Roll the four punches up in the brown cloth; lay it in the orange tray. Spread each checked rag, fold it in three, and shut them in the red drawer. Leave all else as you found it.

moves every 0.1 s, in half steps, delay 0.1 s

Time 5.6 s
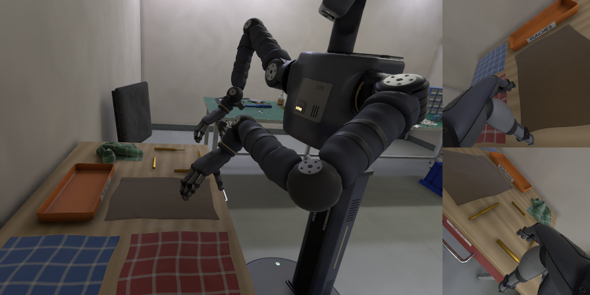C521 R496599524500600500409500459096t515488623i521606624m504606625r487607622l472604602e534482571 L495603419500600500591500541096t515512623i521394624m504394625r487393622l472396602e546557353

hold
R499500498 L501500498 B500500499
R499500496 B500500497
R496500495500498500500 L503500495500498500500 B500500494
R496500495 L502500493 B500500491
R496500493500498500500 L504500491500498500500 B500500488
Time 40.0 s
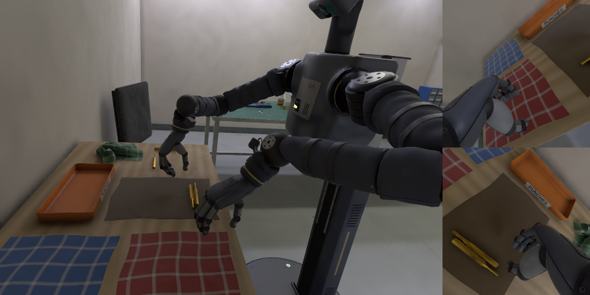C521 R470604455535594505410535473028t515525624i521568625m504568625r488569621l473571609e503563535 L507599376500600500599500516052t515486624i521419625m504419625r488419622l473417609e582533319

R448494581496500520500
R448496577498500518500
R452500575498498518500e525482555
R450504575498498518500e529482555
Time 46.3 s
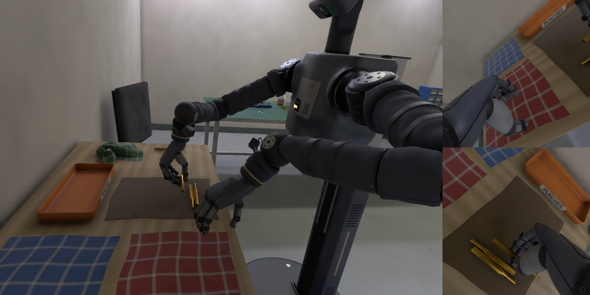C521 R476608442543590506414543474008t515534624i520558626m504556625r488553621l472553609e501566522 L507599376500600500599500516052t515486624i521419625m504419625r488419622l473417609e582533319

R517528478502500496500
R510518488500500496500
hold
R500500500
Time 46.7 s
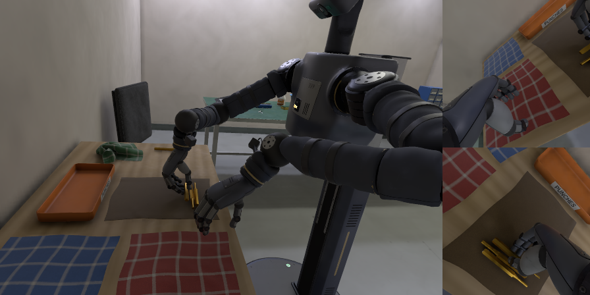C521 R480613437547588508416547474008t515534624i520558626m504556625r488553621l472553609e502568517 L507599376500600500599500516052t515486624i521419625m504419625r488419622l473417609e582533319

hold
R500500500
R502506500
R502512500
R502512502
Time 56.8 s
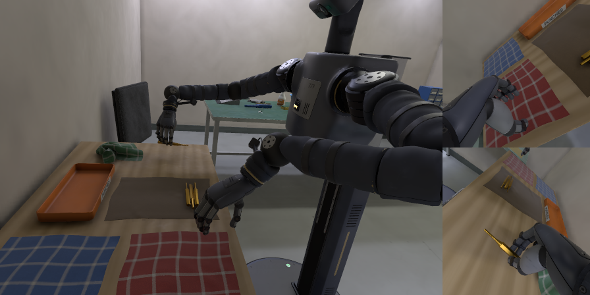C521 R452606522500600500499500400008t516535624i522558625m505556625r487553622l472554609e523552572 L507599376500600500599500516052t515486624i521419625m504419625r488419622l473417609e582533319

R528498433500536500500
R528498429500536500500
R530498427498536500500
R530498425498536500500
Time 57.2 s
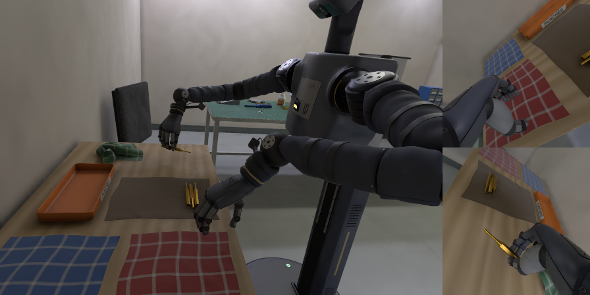C521 R458606506500600501470501405008t516535624i522558625m505556625r487553622l472554609e527552575 L507599376500600500599500516052t515486624i521419625m504419625r488419622l473417609e582533319

R530498423500538500500
R528500423500538498500
R528500421498538498500
R528500423498536500500
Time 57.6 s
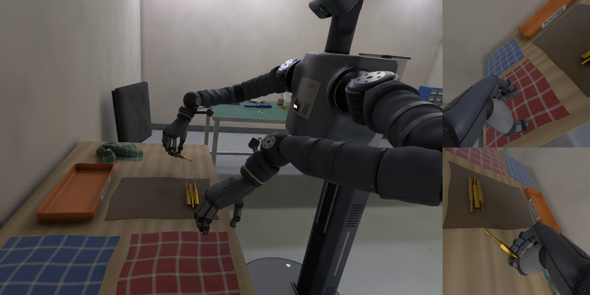C521 R465605489500600501445501416008t516535624i522558625m505556625r487553622l472554609e525555572 L507599376500600500599500516052t515486624i521419625m504419625r488419622l473417609e582533319

R528498425500536502500
R526498425500536500500t499521492i499488496r501496498
R526498427500534500500
R526498431500532500500e474540431
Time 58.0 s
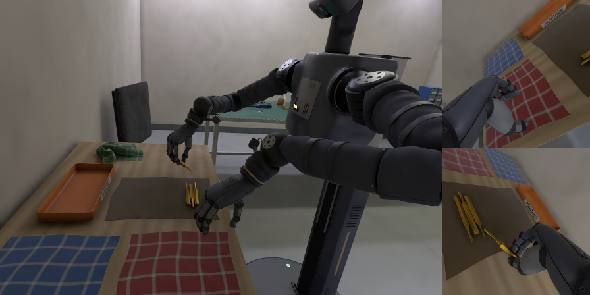C521 R471605472500600500425500434008t516535624i522558625m505556625r487553622l472554609e521565562 L507599376500600500599500516052t515486624i521419625m504419625r488419622l473417609e582533319

R524498433500530500500
R524498437500526500500
R523500441500524500500
R521498447500522500500
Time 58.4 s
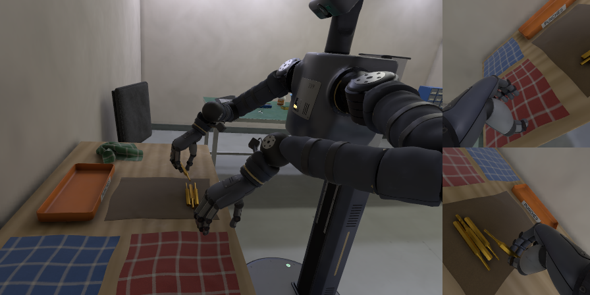C521 R476605459500600500413500450008t516535624i522558625m505556625r488552621l472554609e516574547 L507599376500600500599500516052t515486624i521419625m504419625r488419622l473417609e582533319

R519500452500518500500
R517508458500514500500
R515518462500512500500
R513526466500510500500
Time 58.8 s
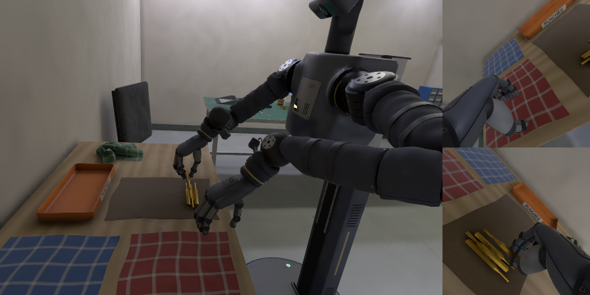C521 R480606447500600500406500466008t516534624i522558625m505556625r488552621l472554609e515579533 L507599376500600500599500516052t515486624i521419625m504419625r488419622l473417609e582533319

R511528472500508500500
R508518482
R504506494
hold
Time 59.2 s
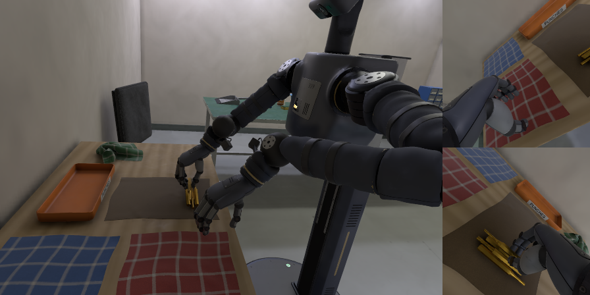C521 R483611441500600500404500471008t516534624i522558625m505556625r488552621l472554609e516583526 L507599376500600500599500516052t515486624i521419625m504419625r488419622l473417609e582533319

hold
hold
R500506500
R502512500
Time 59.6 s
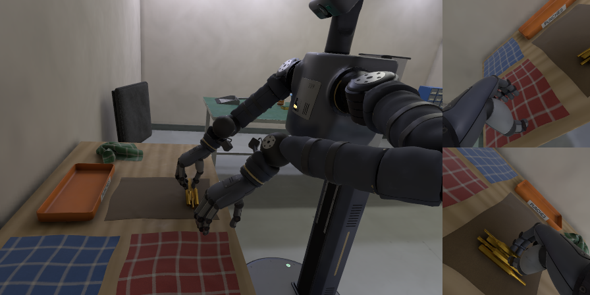C521 R483611440500600500404500471008t516534624i522558625m505556625r488552621l472554609e516583526 L507599376500600500599500516052t515486624i521419625m504419625r488419622l473417609e582533319

R502512502
R502510502500498500500
R502508500
R500506500
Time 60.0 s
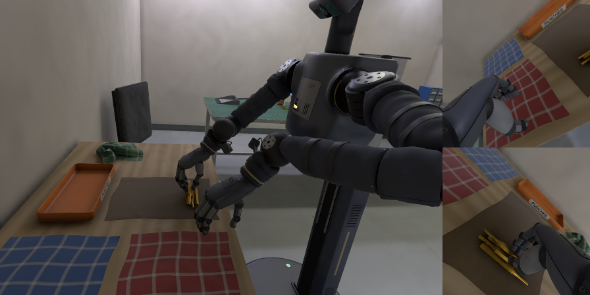C521 R483614441500600500404500470008t516534624i522558625m505556625r488552621l472554609e517583527 L507599376500600500599500516052t515486624i521419625m504419625r488419622l473417609e582533319

hold
hold
hold
R502500500t499511497i499494498m500497499r500498499
Rt501500500i500499500m500499500r500499500e494494500
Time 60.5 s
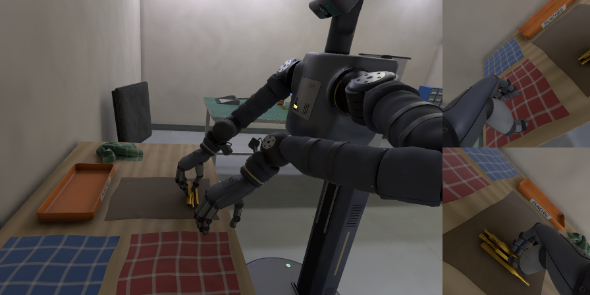C521 R483615441500600500405500470008t516534624i522558625m505556625r488552621l472554609e517584527 L507599376500600500599500516052t515486624i521419625m504419625r488419622l473417609e582533319

Rt500499500i500502500m500502500r500502500l500502500
Rt500498500i500503500m500503500r500503500l500503500
Rt500497500i500504500m500505500r500504500l500505500
Rt499492500i500508500m500509500r500508500l499511500
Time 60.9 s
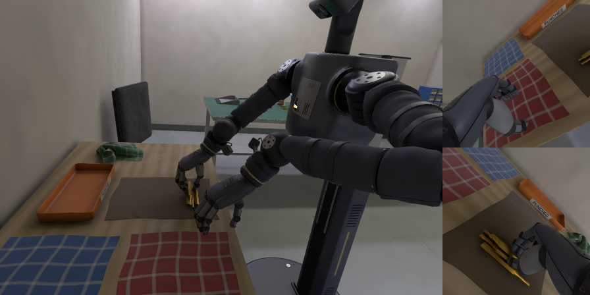C521 R483615441500600500405500470011t516532625i522560626m505557625r488553621l472555609e517583527 L507599376500600500599500516052t515486624i521419625m504419625r488419622l473417609e582533319

Rt499492499i500506500r500512500l500511500
Rt498493499r500509500l501508500
Rr500507500l501506500
Rt499500500
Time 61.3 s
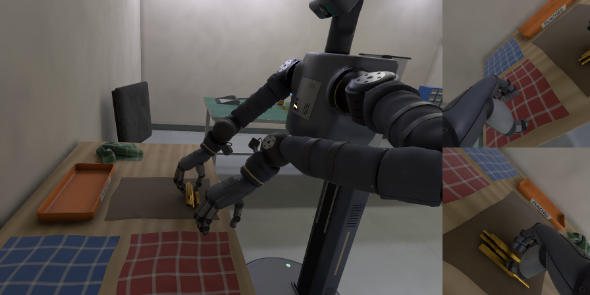C521 R483615440500600500405500470027t515525624i522567625m505567625r488565621l472567609e517583527 L507599376500600500599500516052t515486624i521419625m504419625r488419622l473417609e582533319

Rt500502501m499500500l500502500
hold
hold
Rt501502500
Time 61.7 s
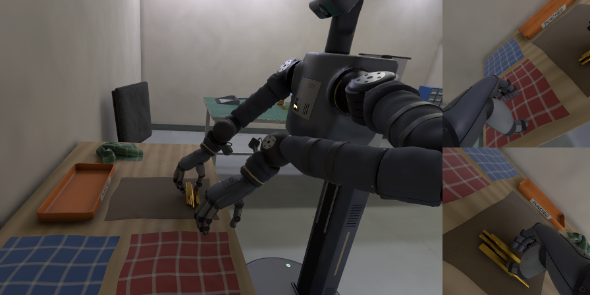C521 R483615441500600500405500470027t515525625i522568625m504567625r488568621l473570609e517583527 L507599376500600500599500516052t515486624i521419625m504419625r488419622l473417609e582533319

hold
hold
R500484502 L500502508500504500500t500497500i500503500m500503500r500503500l500504500
R500468504500498500500 L498504518500506500500t500488500i500512500m500512500r500512500l500513500
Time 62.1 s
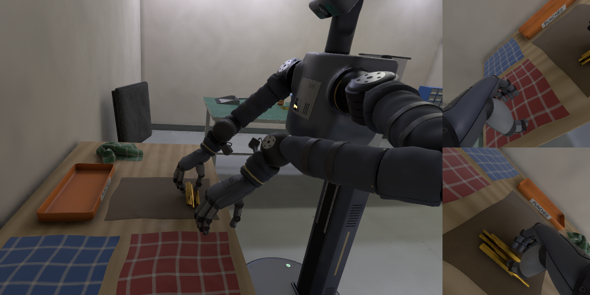C521 R483615441500600500405500470026t515527625i522568625m504567625r488568621l473570609e517583527 L507599376500600500599500516052t515486624i521419625m504419625r488419622l473417609e582533319

R502470508 L497508530500506500500i500512500m500512500r500512500
R506480516500496500500t500499500 L497510538500508500500t500497500i500501500m500501500r500506500l500504500
R509486532500496500500 L495510552500512500500t501487498i500506499m500503499r500504500l500502500e456520511
R513490546500496500500 L492512566500514500500t500498500i500503500m500503500e442526517
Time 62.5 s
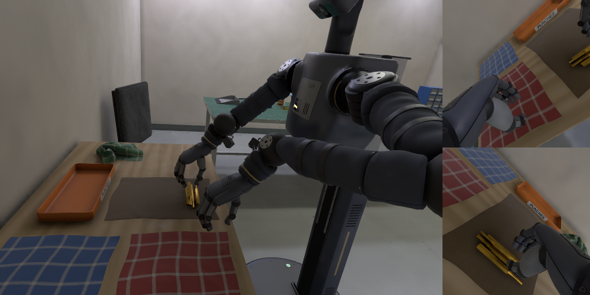C521 R484609443500600500405500468026t515527625i522568625m504567625r488568621l473570609e516581529 L506600382500600500599500511031t515476624i521430626m504430625r488430622l473429609e578536320

R517494556500494500500 L492514576500514500500e433534524
R519494560500494500500 L492518578500514500500t500493498i500506499m500503499
R519496558500494500500 L492520572500512500500t500501501i500501500m500501500
R519498550500494500500 L494520562500512500500i500499500
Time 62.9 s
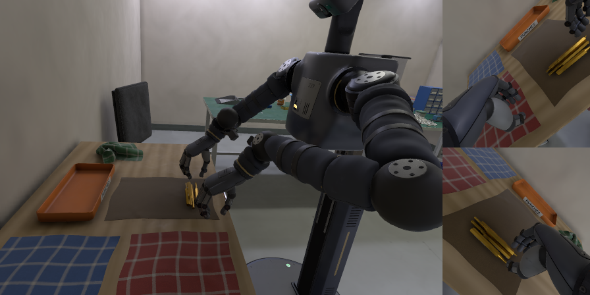C521 R487607454500600500406500465026t515526625i522568625m504567625r488568621l473570609e519579541 L505604398500600500600500500024t515472624i521433625m504433625r488432622l472430609e564543325

R517502538 L495520550500510500500
R517508528500496500500 L497520540500508502500
R515516524 L497522532502506502500t500501500
R515522522500496502500 L497526528502504502500
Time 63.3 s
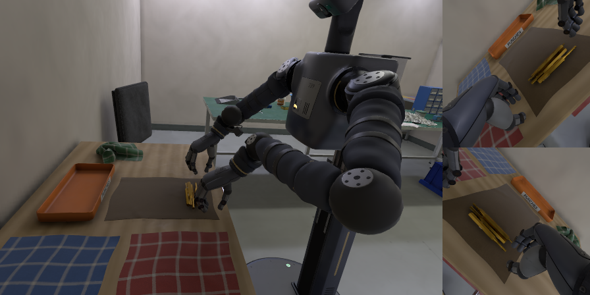C521 R491608463500600499408499461026t515526625i522568625m504567625r488568621l473570609e524577552 L503608409499600500600501493025t515473625i521433625m504433625r488432622l472430609e555550331

R516528518 L499526524500504504500e484516516
R516532512500498502500 L500524518
R510520506 L500516508
L500506502
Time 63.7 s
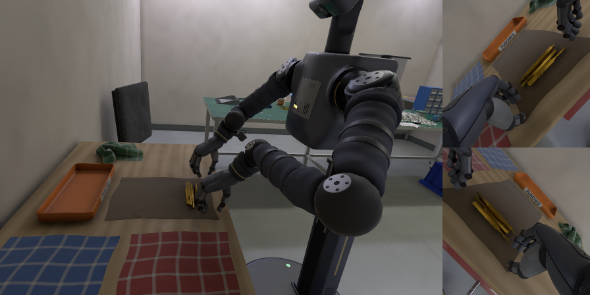C521 R494612467498600499409498460026t515526625i522568625m504567625r488568621l473570609e529577557 L503613414498600500599502490026t515474625i521433625m504433625r488432622l472430609e552554335

hold
hold
R496508500 L496506500
R492514500 L490512498
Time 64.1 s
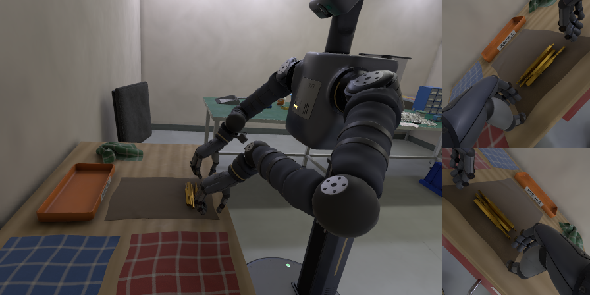C521 R495614467498600499409498459026t515526625i522568625m504567625r488568621l473570609e529577558 L503614415498600500599502490026t515474625i521433625m504433625r488432622l472430609e552555335

R494514500 L492514498
R498512500 L496512500
R500510500 L498510500
R500508500 L500508500
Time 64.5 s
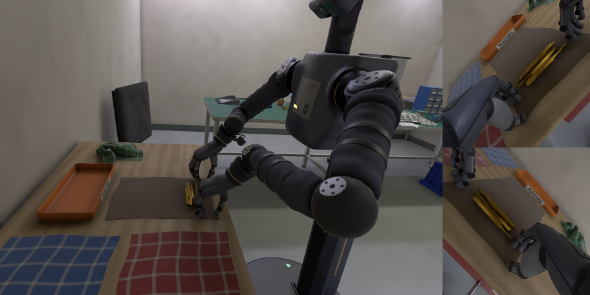C521 R493617467498600499409498459026t515526625i522568625m504567625r488568621l473570609e530577558 L501617414498600500599502490026t515474625i521433625m504433625r488432622l472430609e552556335

R500506500 L500506500
hold
hold
R496502500t500505500i499496500m500496500r500496500l500496500 L496504500t500495500i500504500m500504500r500505500l500504500
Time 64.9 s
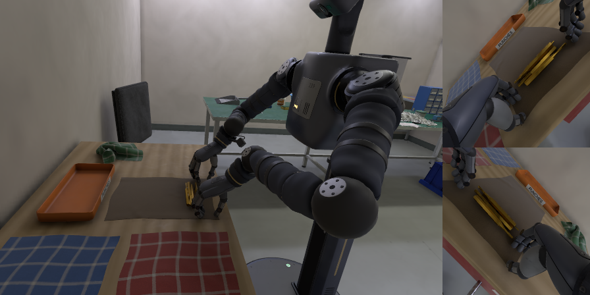C521 R494618467498600499409498459026t515526624i522568625m504567625r488568621l473570609e530578558 L501618415497600500599503490026t515474625i521433625m504433625r488432622l472430609e552556336

R492502498i499495500m500495500l500495500 L492504500t500494500i500505500m500505500l500505500
R490502496t500505500i500495500m500495500r500496500l500495500e492496498 L490504500m500505500r500505500l500505500
R490502496t500505500i500494500m500495500r500496500l500494500e492496498 L490504500t500494500i500505500m500505500r500505500l500505500
R492502498t500505500i500495500m500495500r500496500l500494500 L492504500t500495500i500505500m500505500r500505500l500505500
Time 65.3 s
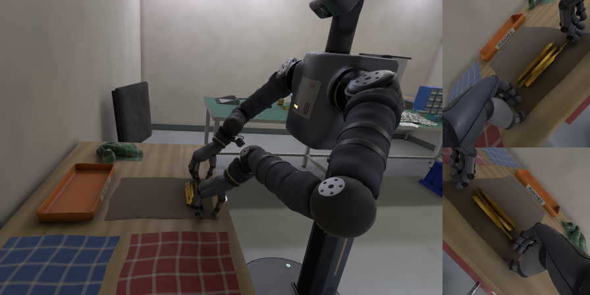C521 R492618467498600499409498459018t515530625i521563626m504563625r488564621l472565609e529577557 L500618415498600500599502490017t515470625i521437625m504437625r488437622l472434609e551556336

R492502498t500505500i500494500m500495500r500496500l500494500 L494504500t500494500i500505500m500505500r500505500l500505500
Rt500505500i500494500m500495500r500496500l500494500 L494504500t501494500i500505500m500505500r500506500l500505500
Rt500506500i500494500m500495500r500496500l500494500 Lt501494500i500505500m500505500r500506500l500505500
Rt500506500i500494500m500495500r500495500l500494500 L496504498t501494500i500505500m500505500r500506500l500505500
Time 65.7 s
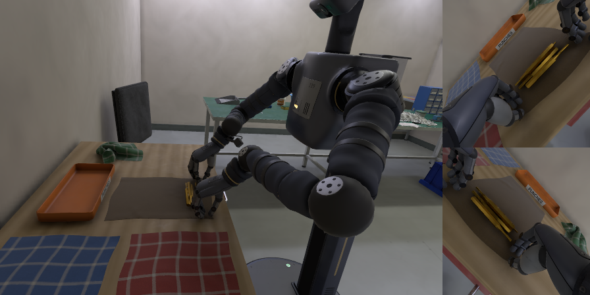C521 R491618466498600499409498459007t515534625i521557626m504557625r488559621l472558610e528577557 L499618415498600500599502490006t514464625i521442625m504443625r488443622l472440609e551556336

Rt500506499i500494499m500494499r500495500l500494500 Lt500493500i500506500m500505500r500506500l500505500
Rt500508499i500493498m500494499r500495500l500494500 Lt500492499i500506499m500506499r500506500l500505500
R498504500m500494500r500495500 Lt500492499i500506499m500506500l501505500
Rt500506500r500495500 Lt500491496i500505498m500503498l501505500
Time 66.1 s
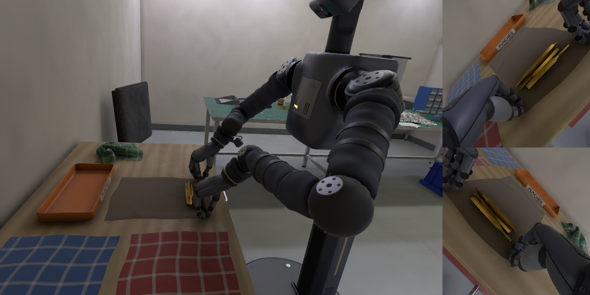C521 R491618466498600499409498459000t515540625i521550625m503551625r487554621l472551610e528577557 L498618415497600500599503490000t515460626i521448626m504448626r487451622l472446609e551556336

Rt500507499r500495500 Lt502478491i499512496m501506497
Rt502515495i499493498m501496498 L500504500t504464483i497520491m501510494
Rt503527488i498486494m501493496 Lt505463482i497521490m501511495
Rt505538481i497479490m502489494 Lt505466483
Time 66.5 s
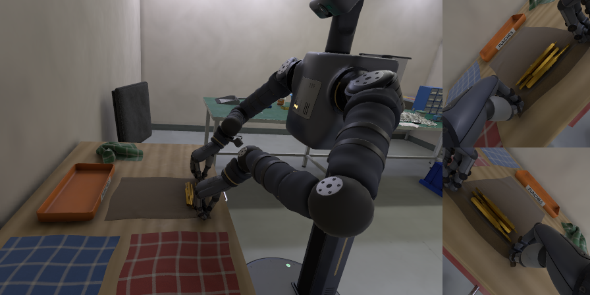C521 R491618466498600499409498459000t514542625i522551626m503548626r487548622l472548610e528577557 L499618415497600500599503490000t514454624i523449626m504451625r488453622l473451609e551556336

hold
Rt506534483m502491495
hold
hold
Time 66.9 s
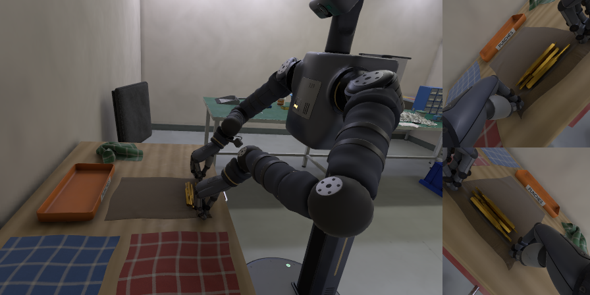C521 R491618466498600499409498459000t513548624i522549625m503547625r487547622l472548610e528577557 L498618415497600500599503490000t515452624i522449626m506451625r488453622l473451609e551556336

Rt506532483
hold
R498498498i496479490 L500498500
R498492498 L498492500
R498486498 L496486500
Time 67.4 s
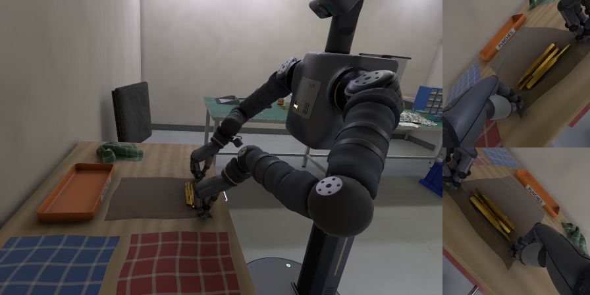C521 R491618466498600500409498459000t514548624i523550626m505547626r487547622l472548610e528577557 L499618415498600500599502490000t515452624i522448626m506451625r488453622l473451609e551556336

R498484500m500490494 L498484500
R498486500 L498486500
R498486500 L498486498
R498490500
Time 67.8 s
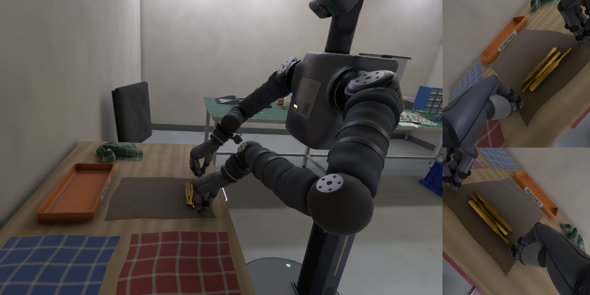C521 R490615466498600499409498459000t515548624i523550626m506547626r487547622l472548610e527576556 L498615415497600500599503490000t515452624i522448626m506451626r488453622l473451609e550555336

Rt500495501i498501500m498503500r500504500l501504500 L500496500t500505500i499501499m498498499r500496500l500496500
Rt500495500 Lm498498500
Rt499495500i499500500m497504500 Lt500505500i500501500
Rt500499499i500497499m498502500 Lt500495497i500506498m499501500
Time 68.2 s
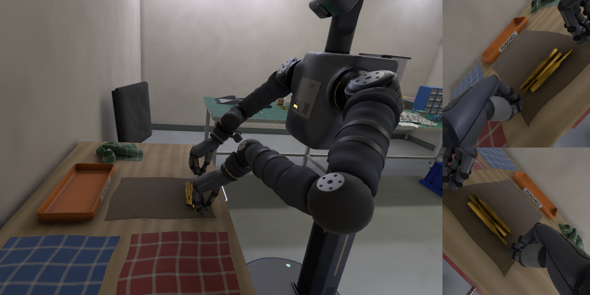C521 R490614466498600499409498459000t515545624i522553626m504549625r487550621l473552610e527576556 L498614415498600500599502490000t514455624i522447626m504450625r488450622l473448609e550555336

Lt500498499i500504499m499499501
Lt500499499
Rt501501499 Li499502499
Rt501502499 Lm500499500
hold
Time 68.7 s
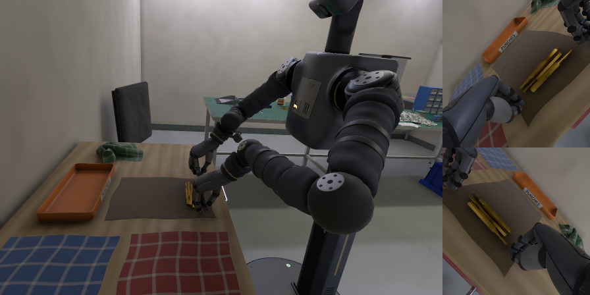C521 R490614466498600499409498459000t514544623i523552626m503550625r487551622l473552610e527576556 L498614415498600500599502490000t514456623i522448626m503450625r488449622l473448609e550555336

Rl500501500
R504500500500502500500t501495501i500505501m500506501r499506501l498507501 L502500500t500506501i501496501m500493501r499494501l498494501
R506500502500504500500t500480502i501520503m499519503r500515501l498518501 L506500500500498500500t500521502i501481503m499480503r499482501l498484502
R508500502498504500500t500468501i501529501m500529501r500525501l499527500 L508500498500496500500t501526501i502473501m498474502r500472500l499473501
R508500502498504502500t500472500i500522500m501522500r501525499l500520500 L508500498500494500500t500527500i500476499m500475500r501477499l501476499
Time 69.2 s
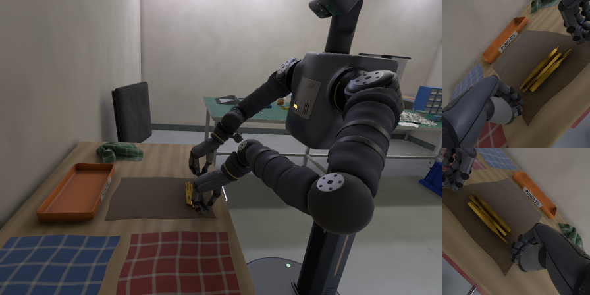C521 R491614466498600499408498461003t514539624i523557627m502557626r487557622l471560611e527576556 L498614415498600500600502491004t514462624i523442627m503443626r487443623l471441610e550555336

R506500502500504502500i498515498m502512498l501511499 L508502500500494502500i498486498m501486498r501487499
R506500502500504500500t501494499i498506498m501506499l501507499 L508502500500496502500i498494498r500494499l501493498
R506500502500504500500 L506502500t500503500m501498499
R506500502i500500499 L504500500500496500500
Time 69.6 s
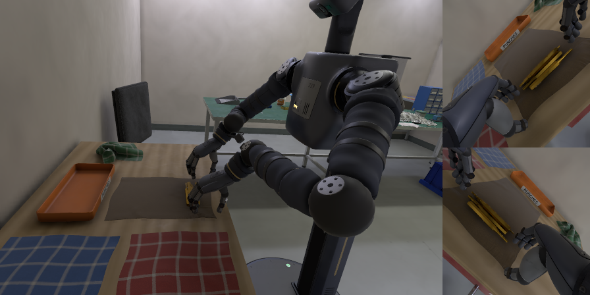C521 R492614467497600499407497463053t514512624i522581627m504579626r488581622l471580610e528577556 L500614414497600500600503494052t514487624i522419626m503419626r488420622l472418610e551556336

R506502502500502500500t500501500i499499499 L506500500t501499501i499500500
R504502502500504500500t500501501 L506502500500498500500
R504502502 L504502498500498500500t501499500
R504502500500502502500 L504502500500498500500
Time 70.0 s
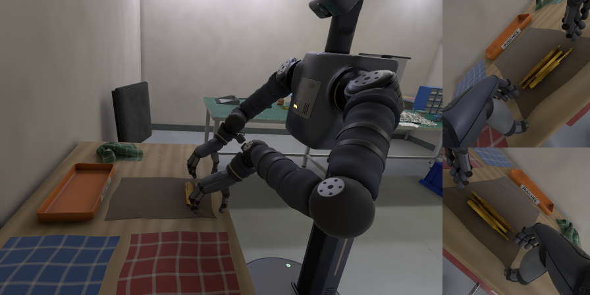C521 R493614467497600499406497466054t515512624i521581625m504582626r488582621l472584610e529578556 L501614414497600500600503496055t515488625i521418626m504418626r487418622l472416609e551557336

R504502502 L502502500500498500500
L502502500500498500500
R502502502
R502502500500502500500 L502502500
